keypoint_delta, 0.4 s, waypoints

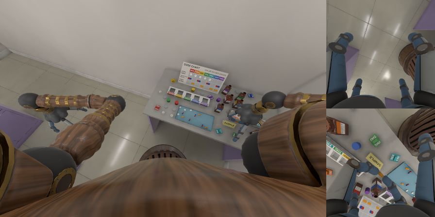R 495 707 252, 0 100 -1, -93 0 37, 20, tips 0 -20 162, 132 0 169, 0 20 163, -132 0 168. L -682 769 288, 0 100 0, 67 0 74, 195, tips 0 110 179, 110 0 179, 0 -110 179, -110 0 179. Camera 841, 0 90 45, 100 0 0

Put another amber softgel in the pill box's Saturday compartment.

R648506495487500505514500492t500501500i501500499m500497498r500500499 L500500500
